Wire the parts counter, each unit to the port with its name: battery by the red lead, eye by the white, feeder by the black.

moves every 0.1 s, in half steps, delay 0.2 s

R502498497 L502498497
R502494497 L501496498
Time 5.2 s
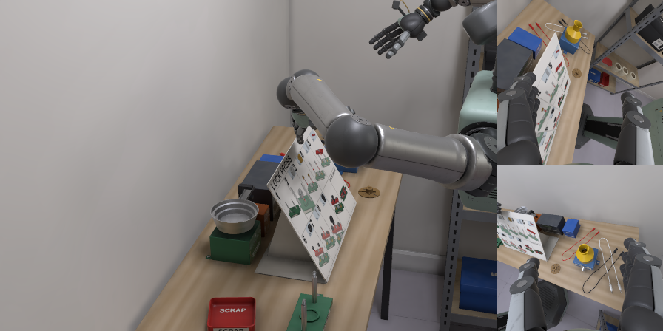C527 R603670783424563487492510599126t500425645i523574647m500574647r477574647e719621736 L544683673537562569590459488126t500576645i523426647m500426647r477426647e546640548

R502486497e498488503 L501488498e499488502
R500476497e498474503 L502476497e499476502
R500464497e498464503 L501464496e499466502
R502456497e497460500 L501458496e499460502
R502446497e498456499 L501448498e500456503
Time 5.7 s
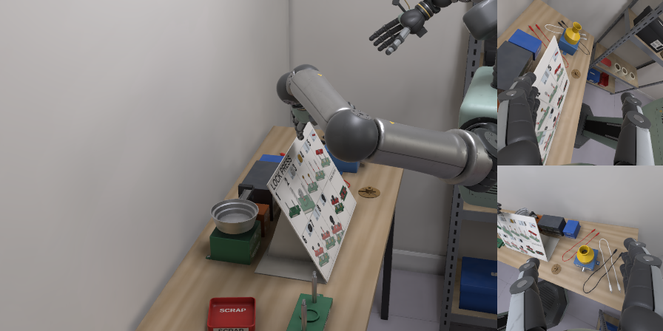C527 R603667783424563487492510599126t500425645i523574647m500574647r477574647e719618736 L544679673537562569590459488126t500576645i523426647m500426647r477426647e546638548

R502448497e497458500 L502448497e500456503
R501454498e498460503 L502454497e499458502
R501458498e498460503 L501460498e499460502
R500458497e499460502 L501460498e499460502
R502460497e499460502 L502460497e499460502
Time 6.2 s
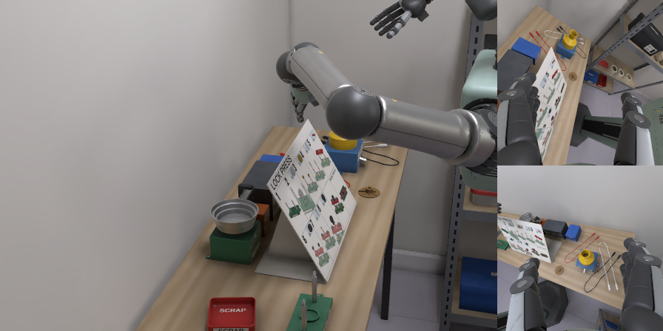C527 R603653783424564487492510599126t500425645i523574647m500574647r477574647e719607736 L544666673537562569590459489126t500576645i523426647m500426647r477426647e546626548

R502460497e499458502 L501460496e499460502
R502458497e498458503 L501458496e499460502
R501456496e498458503 L502456497e499458502
R501456496e498458503 L501458498e499458502
R502456497e497456500 L501456498e499458502
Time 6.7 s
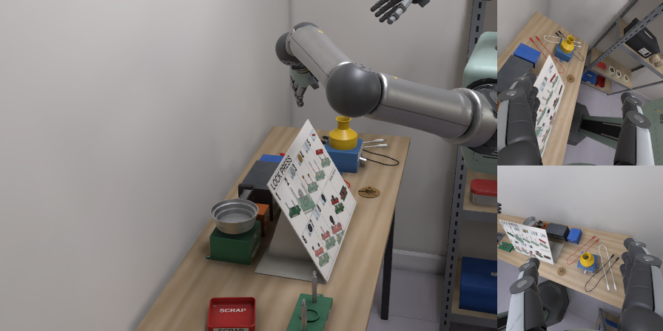C527 R603642783424564487492510599126t500425645i523574647m500574647r477574647e719595736 L544655673537562569590459489126t500576645i523426647m500426647r477426647e546615548

R501458498e496458502 L502458497e499460502
R501458498e498460503 L502458497e499460502
R502458497e498460503 L501458496e499460502
R502458497e499460502 L501460496e499460502
R501460496e498460503 L502462497e499460502
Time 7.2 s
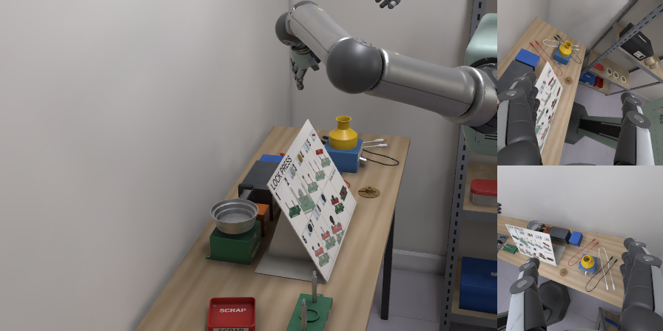C527 R603631783424563487492510599126t500425645i523574647m500574647r477574647e719584736 L544643673537562569590459489126t500576645i523426647m500426647r477426647e546603548

R501468496e499462504 L501470498e498464503
R502480497e499472504 L501480498e498474503
hold
hold
hold
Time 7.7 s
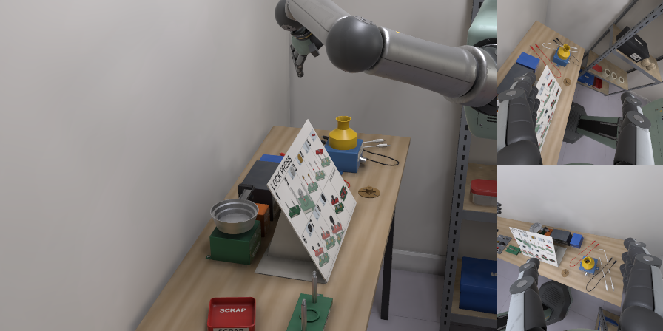C527 R603623783424563487492510599126t500425645i523574647m500574647r477574647e719574736 L544636673537562569590459488126t500576645i523426647m500426647r477426647e546593548

hold
hold
B501500501
B506500510
R500496497 B515500527
B525501544
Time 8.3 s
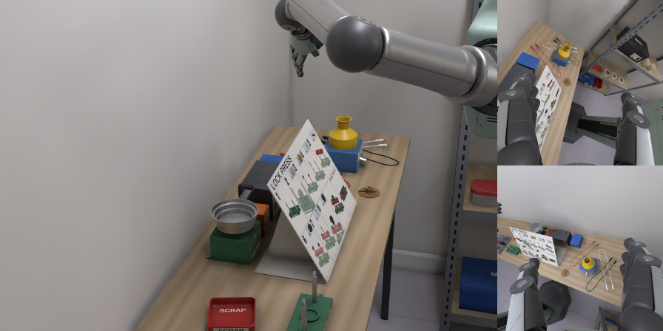C527 R603623783424563487492510599126t500425645i523574647m500574647r477574647e719574737 L544636673537562569590459489126t500576645i523426647m500426647r477426647e546593548

B532502555
B535502560
L494500494 B533502559
B527502549
B520501535
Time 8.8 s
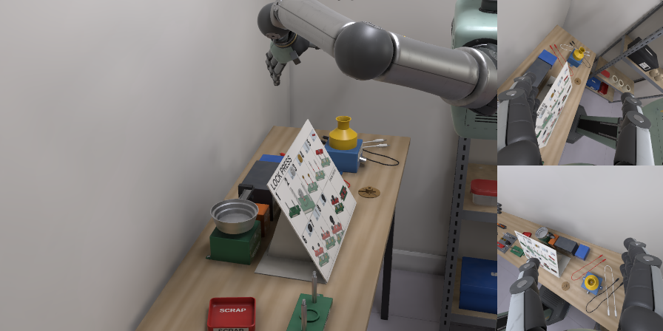C527 R564623776427563474475511596126t500425645i523574647m500574647r477574647e687574750 L525636658525562574591459504126t500576645i523426647m500426647r477426647e548593535

B509500516
hold
hold
hold
hold
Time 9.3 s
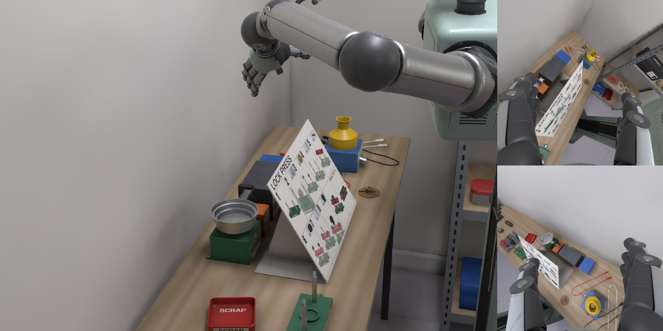C527 R541623767430564467465510593126t500425645i523574647m500574647r477574647e667574754 L514636645517562576590459514126t500576645i523426647m500426647r477426647e551593526

hold
hold
hold
hold
hold
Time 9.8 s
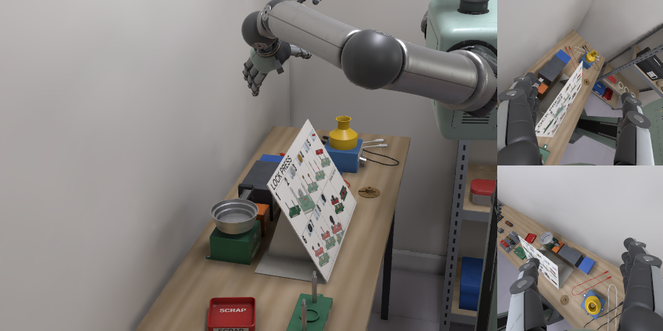C527 R540623768431564467465511593126t500425645i523574647m500574647r477574647e666574755 L514636646517562576590458514126t500576645i523426647m500426647r477426647e551593526

hold
Ri500504499r500504499
Ri500512494r500512494
Ri500518490r500518490
Ri500517490r500517490
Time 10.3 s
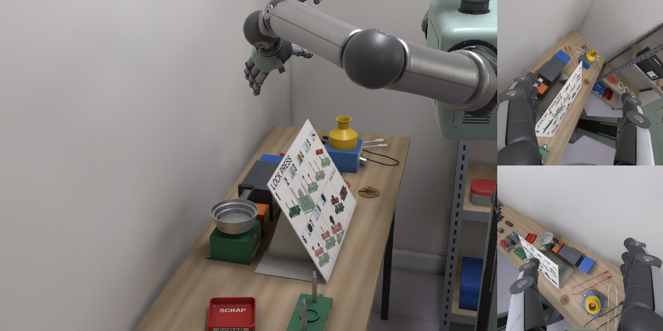C527 R541623768430563467465510593126t500425645i523575646m500574647r477575646e666574755 L515636646517562576590459514126t500576645i523426647m500426647r477426647e551593526

Ri500514491r500514491
Ri500511492r500511492
Ri500509493r500509493
hold
R500500497t500501500m500499500 Lt500499500i500501500m500501500r500501500
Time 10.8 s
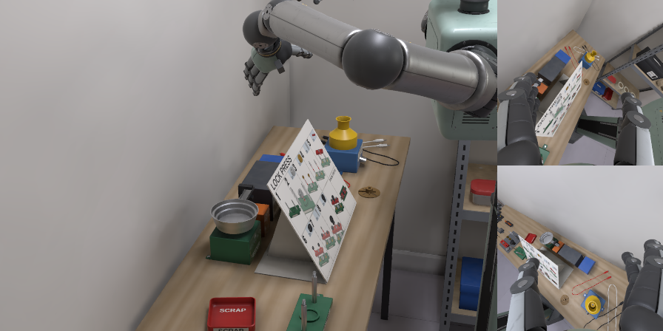C527 R541623768430563467465510593126t500424645i523597634m500574647r477597634e666574755 L515636646517562576590459514126t500576645i523426647m500426647r477426647e551593526

R499510498490514493500t500505500m500496500 L502510499494492492500t500495500i500505500m500505500r500505500
R496526501478530484500t500508500m500492500 L501524502487482482500t500492500i500508500m500508500r500508500
R492536503469544478500t500510500m500490500 L502532506479474476500t500490500i500510500m500510500r500510500
R492544506462552473500t500510500m500490500 L502538506476468471500t500490500i500510500m500510500r500510500
R494548505460556473500t500509500m500490500 L503540508474466469500t500491500i500510500m500510500r500510500
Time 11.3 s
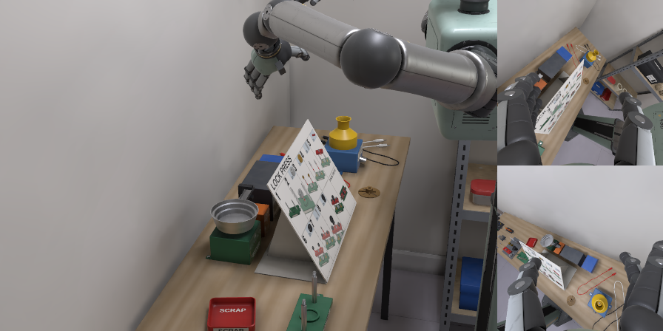C527 R540626768431565469476520595123t500429645i523603629m500569647r477603629e665574756 L514638646516565574586454522122t500571645i523431647m500431647r477431647e550593528

R494548505460558473500t500507499m500490499 L505540506473466470500t500493500i500510500m500510500r500510500
R495546504461558474500t500506499m500489499 L505540506473464470500t500494500i500511500m500511500r500511500
R495546504460558477500t500506500m500489500 L504540505474464469500t500494500i500511500m500511500r500511500
R495548504462562479500t500507500m500489498 L504540505474464472500t500493500i500511500m500511500r500511500
R494546505464562482500t500508500m500489493 L502540506474464475500t500492499i500511500m500511500r500511500
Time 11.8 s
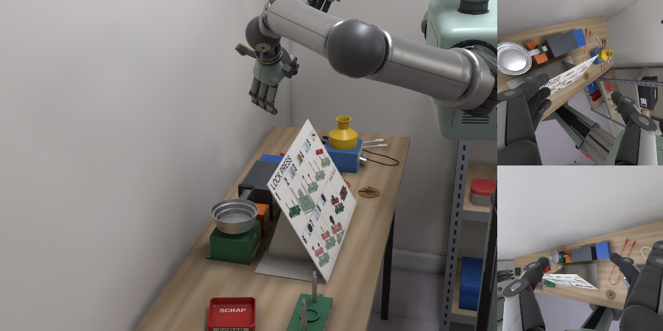C527 R538640770434573480534553578094t500441645i523603629m500553646r477603629e661577760 L515650649515577562557442558094t500559646i523447647m500447647r477447647e544591536

R495546504463564488500t500509500m500489489 L505540506475460476500t500491499i500505500m500505500r500505500
R495548504464566489500t500509498m500490486 L505542506474458479500t500491500i500505500m500505500r500505500
R495546504466566491500t500509495m500490490 L505540506476458481500t500490500
R494548502467566492500t500509492m500490495 L505540506474458482500t500499500i500501500m500501500r500501500e483496548
R492548503467566492500t500509490m500490499 L504540505474458482500t500489499i500508499m500508499r500508499
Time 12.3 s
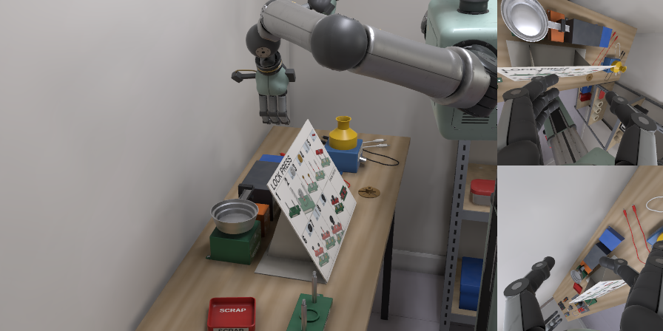C527 R536654773437577492574563522065t500451645i523603629m500534636r477603629e657583766 L515662651515587548516450585072t500549645i523459647m500459647r477459647e539591547

R494546505467566492500t500509488m500489500 L502538506474458482500t500499500i500501500m500501500r500501500
R494548505466568491500t500510491m500495500 L503540510474456482500t500496500
R492548503466568491500t500508495m500495500 L504538512474456485500t500498500i500498500m500498500r500498500
R494546505467566492500t500507498m500497500 L505534516474456489500
R495546504465566494500t500506500 L508530521476454491500
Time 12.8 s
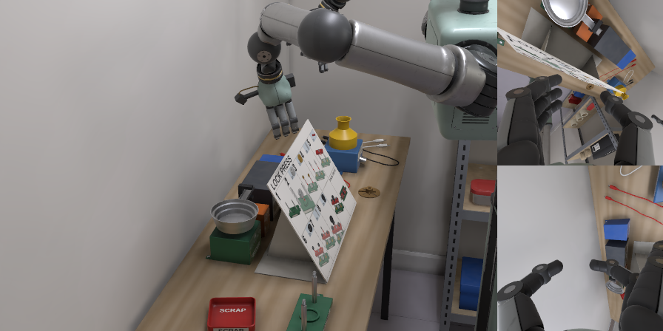C527 R534668775442581505571553453036t500467631i523603629m500520631r477603629e649590772 L515674653516594531471474592060t500542645i523463647m500463647r477463647e534592561

R495546504466568495500t500507500 L510528527475454494500
R494546505470568497500t500506500 L510526530475454496500
R494548505474570502500t500505500e458562521 L510524533475454496500
R494548505477570502500t500504500e459568518 L511524534475454496500e506502591
R495542504481564504500t500500499m500499500 L510520530478458497500e515490586
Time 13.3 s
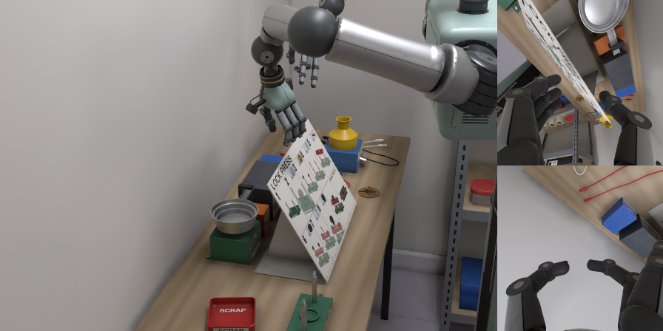C527 R532682777453587513526528408024t500476629i523603629m500517631r477603629e638603779 L517683660514598515433498574059t500540645i523463647m500463647r477463647e531595579

R501536504483558508500t500503498i500498502m500493497r500498501e468514504 L506516525480464497500e515498576
R500532503486554508500t500502500i500499500m500499500r500499500e464466495 L508516521482466499500e516504571
R496534501483558508500t500502500m500497499r500499500e448454491 L509516518484470499500e519502566
R494542499482564509500t500501501i500501499m500503501r500502499 L506512515487476500500e516506558
R496538501483556508500i500502498r500501500 L502506509493486500500e509508536
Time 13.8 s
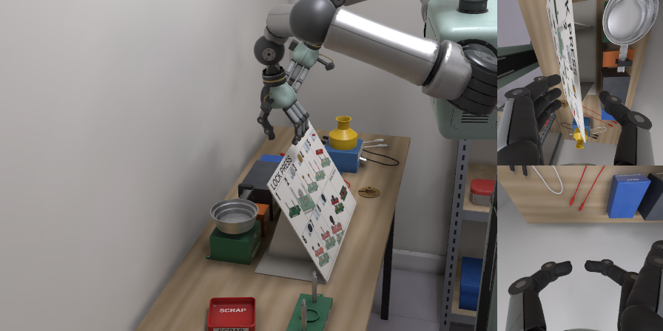C527 R530694779459588524467510406016t500480628i523602630m500514629r477601630e628609781 L519689669515599499410514542059t500540645i523463647m500463647r477463647e533595600

R497530502486544505500t500501500r500501500 L501502502
R500514500492524503500i500504496 L503498498
Ri500503497
Ri500503498
hold
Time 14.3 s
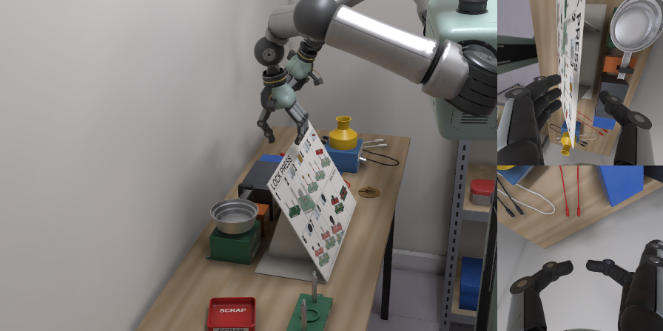C527 R528703780466589529429496429018t500481629i523599633m500516630r477603629e617603779 L519691671515599495406516530059t500540645i523463647m500463647r477463647e536596607

Ri500504496
hold
L501500494
R505496496 L502498493
hold
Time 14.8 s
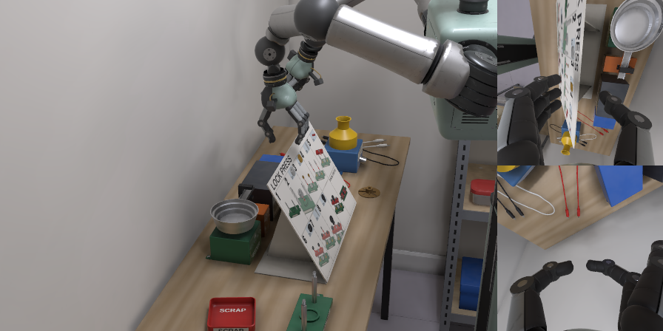C527 R529703780466589529429496429017t500481629i523602630m500516630r477602630e617603779 L519691671515599495406516530059t500540645i523463647m500463647r477463647e536596607

hold
hold
hold
L509518496t500496500i500503500m500503500r500503500
L518536494500500497500t500495500i500505500m500505500r500505500
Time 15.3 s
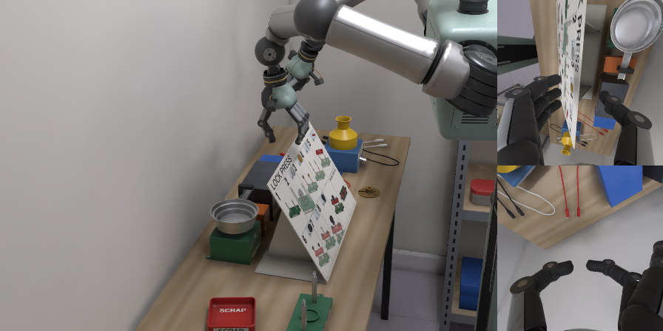C527 R529703780466589529430496429017t500481629i523603629m500516630r477602630e617604779 L519691671515599495406516530059t500540645i523463647m500463647r477463647e535596607

L524546492t500495500
L524548492t500495500i500505500m500505500r500505500
L521544492t500495500i500505500m500505500r500505500
L517534492t500495500i500505500m500505500r500505500
L509518496t500495500i500505500m500505500r500505500
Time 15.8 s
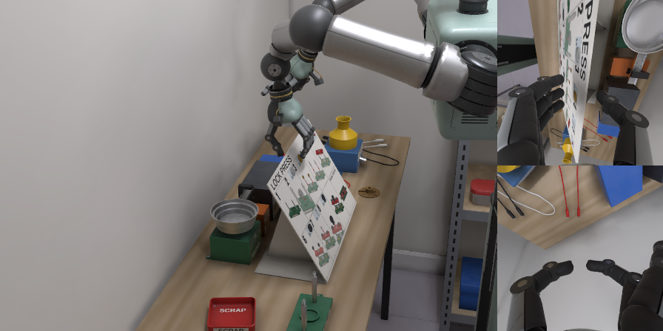C527 R529703780466589529430496429017t500481629i523603629m500516630r477602630e617604779 L524702670516599495406517530048t500534645i523468647m500468647r477468647e533601606

Lt500495500i500505500m500505500r500505500
L503498498t500495500i500505500m500505500r500505500
Lt500495500i500505500m500505500r500505500
Lt500495500i500505500m500505500r500505500
Lt500495500i500505500m500505500r500505500
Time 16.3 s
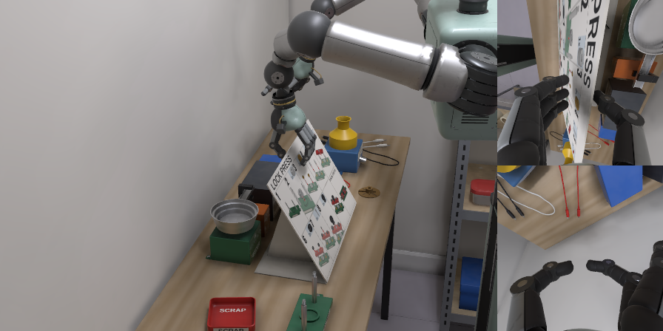C527 R529703780466589529430496429017t500481629i523603629m500516630r477602630e617604779 L525705669516599495406517530034t500528645i523475647m500475647r477475647e532604605

Lt500495500i500505500m500505500r500505500
Lt500495500i500505500m500505500r500505500
Lt500495500i500505500m500505500r500505500
Lt500495500i500505500m500505500r500505500
Lt500495500i500505500m500505500r500505500
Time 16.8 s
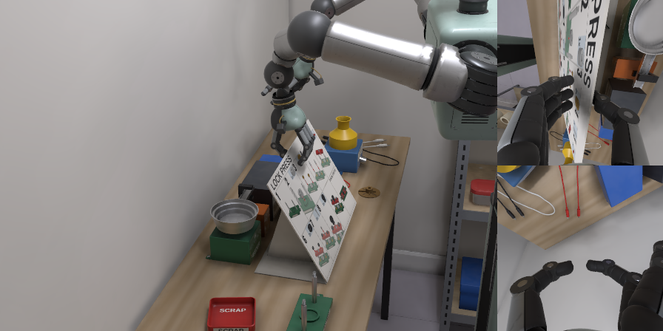C527 R529703780466589529430496429017t500481629i523603629m500516630r477602630e617604779 L525705669516599495406517530021t500521645i523482647m500482647r477482647e532604605

Lt500495500i500505500m500505500r500505500
Lt500495500i500505500m500505500r500505500
Lt500495500i500505500m500505500r500505500
Lt500495500i500505500m500505500r500505500
L508498497t500495500i500505500m500505500r500505500
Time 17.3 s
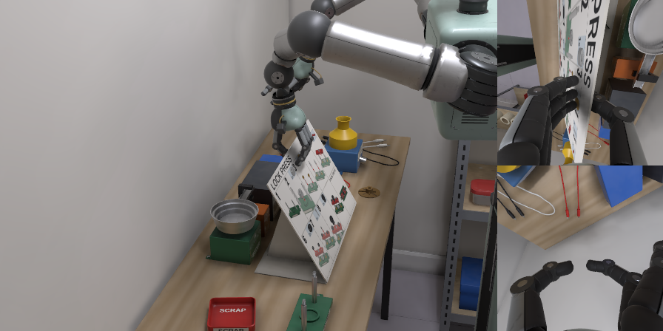C527 R529703780466589529430496429017t500481629i523603629m500516630r477602630e617604779 L525705669516599495406517530007t500514645i523489647m500489647r477489647e532604605

L526488491t500496498i500502499m500502499r500502499
L547478482t500486493i500506497m500506497r500506497
L564472475t500477487i500510495m500510495r500510495
L572470473t500476486i500512494m500512494r500512494
L571468472i500513494m500513494r500513494e500480477
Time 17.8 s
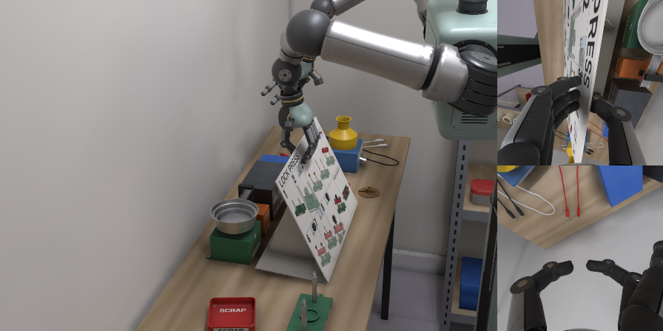C527 R529703780466589529430496429017t500481629i523603629m500516630r477602630e617604779 L532702667516599495406517530000t500510645i523493646m500493646r477493646e532603603

L561462472501500502500
L537446472502500506500
L511430474502500509500e517442472
L496422475503500508500e528426474
L490422477503500508500e527434470
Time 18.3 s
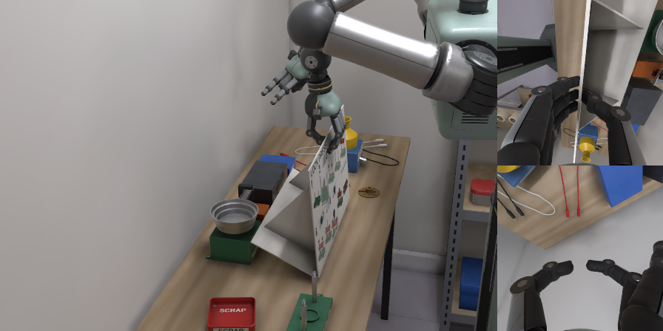C527 R529703780466589529430496429017t500481629i523603629m500516630r477602630e617604779 L547691660513599496406513530000t500508643i523493646m500494646r477494646e532596593

L490432480502500506500e520456473
L492448483502500506500e516468481
L494470489
hold
hold
